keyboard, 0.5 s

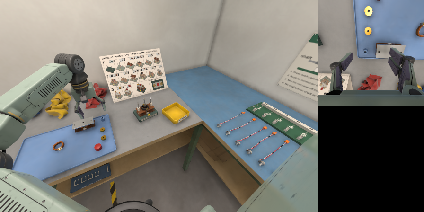R -333 418 443, -1 100 0, -88 -1 -47, 94. Base. Camera 1319, 0 65 76, 100 0 0

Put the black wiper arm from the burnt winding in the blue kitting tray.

> d100 r38 w33 q2 x22
